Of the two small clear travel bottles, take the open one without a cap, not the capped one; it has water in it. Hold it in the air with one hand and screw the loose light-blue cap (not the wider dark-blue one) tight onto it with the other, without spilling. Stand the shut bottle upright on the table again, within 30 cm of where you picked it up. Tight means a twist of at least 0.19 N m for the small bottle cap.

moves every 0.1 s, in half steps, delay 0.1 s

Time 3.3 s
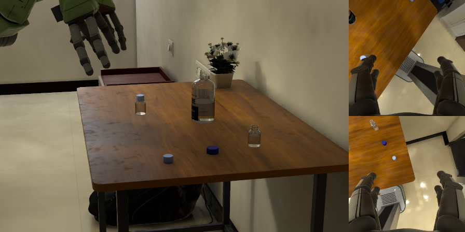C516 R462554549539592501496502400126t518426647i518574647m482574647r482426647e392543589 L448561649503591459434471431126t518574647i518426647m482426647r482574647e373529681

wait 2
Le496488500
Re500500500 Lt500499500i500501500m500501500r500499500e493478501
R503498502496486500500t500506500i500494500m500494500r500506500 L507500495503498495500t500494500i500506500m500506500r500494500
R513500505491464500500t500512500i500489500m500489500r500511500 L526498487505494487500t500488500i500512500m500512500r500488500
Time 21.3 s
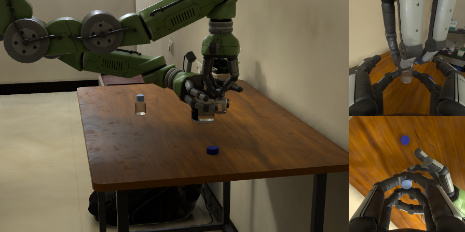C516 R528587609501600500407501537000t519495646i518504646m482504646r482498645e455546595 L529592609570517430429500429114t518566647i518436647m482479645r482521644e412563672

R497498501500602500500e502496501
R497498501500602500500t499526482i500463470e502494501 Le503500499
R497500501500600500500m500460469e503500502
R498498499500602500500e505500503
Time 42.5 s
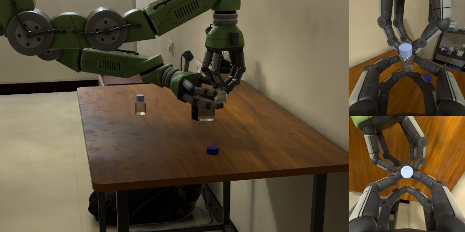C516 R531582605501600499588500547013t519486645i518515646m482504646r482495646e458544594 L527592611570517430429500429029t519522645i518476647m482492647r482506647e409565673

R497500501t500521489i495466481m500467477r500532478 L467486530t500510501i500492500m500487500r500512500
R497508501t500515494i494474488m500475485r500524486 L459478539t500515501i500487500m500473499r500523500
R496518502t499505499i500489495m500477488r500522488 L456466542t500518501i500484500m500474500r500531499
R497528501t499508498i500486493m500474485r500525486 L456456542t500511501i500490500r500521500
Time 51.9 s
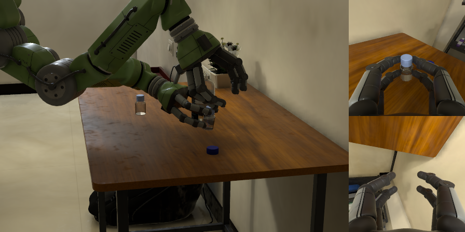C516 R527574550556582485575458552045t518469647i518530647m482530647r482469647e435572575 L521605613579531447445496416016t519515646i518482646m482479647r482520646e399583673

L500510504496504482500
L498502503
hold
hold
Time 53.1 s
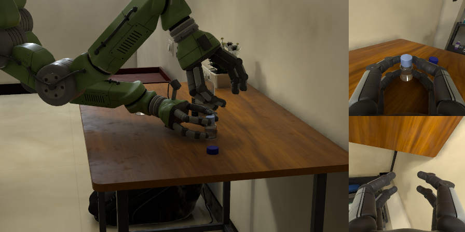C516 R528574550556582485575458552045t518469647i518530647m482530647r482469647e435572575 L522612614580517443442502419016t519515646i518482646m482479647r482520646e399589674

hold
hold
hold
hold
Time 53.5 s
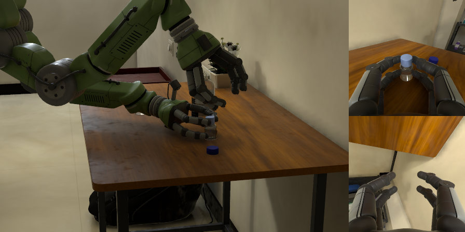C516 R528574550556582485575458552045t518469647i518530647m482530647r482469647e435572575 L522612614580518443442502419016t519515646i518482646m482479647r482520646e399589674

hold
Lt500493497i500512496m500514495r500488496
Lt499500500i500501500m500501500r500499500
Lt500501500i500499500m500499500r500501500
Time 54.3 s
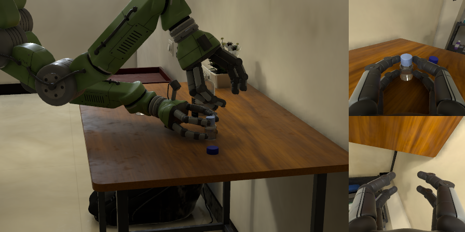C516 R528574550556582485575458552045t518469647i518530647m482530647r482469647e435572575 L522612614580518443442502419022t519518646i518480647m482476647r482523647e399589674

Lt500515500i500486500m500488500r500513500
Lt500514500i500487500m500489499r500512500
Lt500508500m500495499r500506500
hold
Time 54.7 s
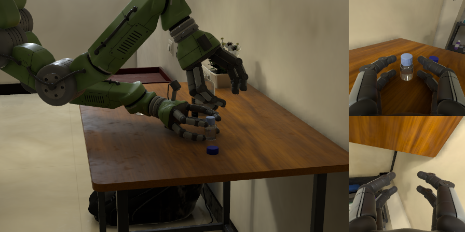C516 R528574550556582485575458552045t518469647i518530647m482530647r482469647e435572575 L522612614580518443442502419051t519533647i518467647m482465647r482535647e399589674

hold
L493494505
L485490510
L477482517502500501500
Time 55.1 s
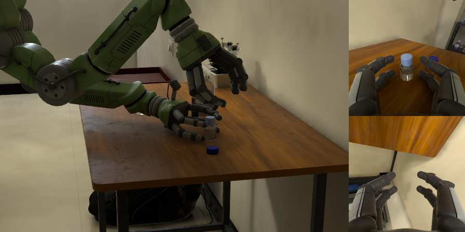C516 R528574550556582485575458552045t518469647i518530647m482530647r482469647e435572575 L521611614580518443442502419055t519535647i518465647m482465646r482535647e397589675

L469472522502500504500
L467464522503500506500
L467456522504502509500
L468450523506502513500
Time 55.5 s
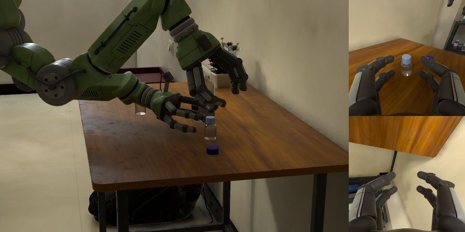C516 R527574550556582485575458552045t518469647i518530647m482530647r482469647e435572575 L515606618580521444442502419055t519535647i518465647m482465646r482535647e392588677

L472446521510500515500
L476446518511500518500
L478448515511500520500
L483454513512500519500
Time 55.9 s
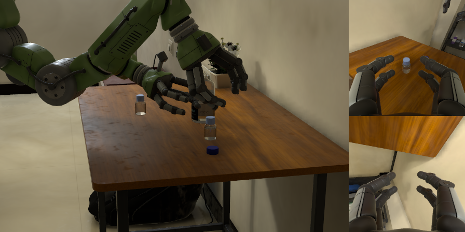C516 R527574550556582485575458552045t518469647i518530647m482530647r482469647e435572575 L509596622576533445441501419055t519535647i518465647m482465646r482535647e388583678

L488462509512500516500
L492474507507500511500
L496488502503500506500
L497498501
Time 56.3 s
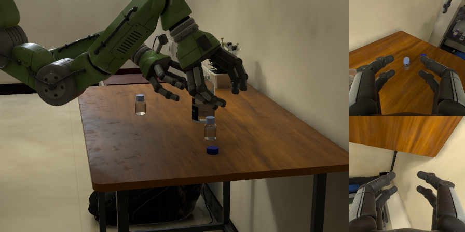C516 R528574550556582485575458552045t518469647i518530647m482530647r482469647e435572575 L506588625572546448441500419055t519535647i518465647m482465646r482535647e389579678

hold
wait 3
L500496500
hold
L498498499
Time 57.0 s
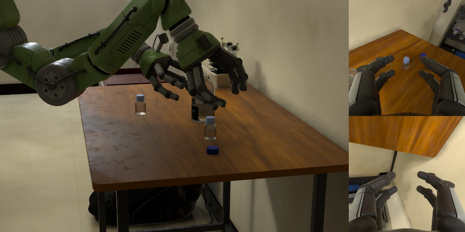C516 R528574550556582485575458552045t518469647i518530647m482530647r482469647e435572575 L507588625571547448441500419055t519535647i518465647m482465646r482535647e390579678

hold
hold
hold
hold
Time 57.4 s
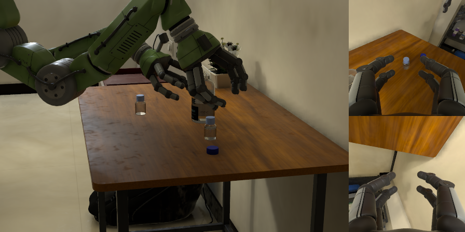C516 R528574550556582485575458552045t518469647i518530647m482530647r482469647e435572575 L506588624571547448441500419055t519535647i518465647m482465646r482535647e390579678

hold
hold
hold
hold
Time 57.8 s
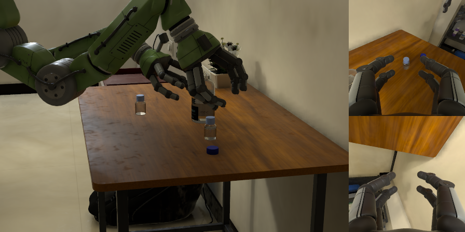C516 R528574550556582485575458552045t518469647i518530647m482530647r482469647e435572575 L507588624571547448441500419055t519535647i518465647m482465646r482535647e390579678

done
